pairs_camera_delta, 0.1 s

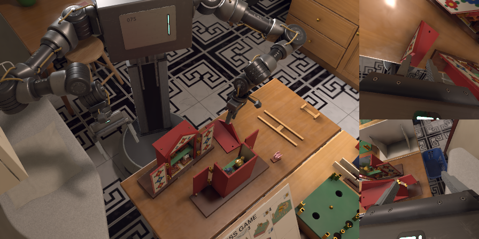R -203 99 1127, 42 88 24, -81 48 -33, 110. L 230 -3 1465, -18 71 68, -61 47 -64, 40. Base. Camera 1314, -1 -58 -82

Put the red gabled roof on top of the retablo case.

R: position x=+0 y=+0 z=+0 rotation rx=+0.0 ry=+0.0 rz=-0.1 | L: position x=+5 y=+5 z=+7 rotation rx=+6.9 ry=+15.4 rz=+5.5 | base forward=+0 left=+0 turn_left=+0.0
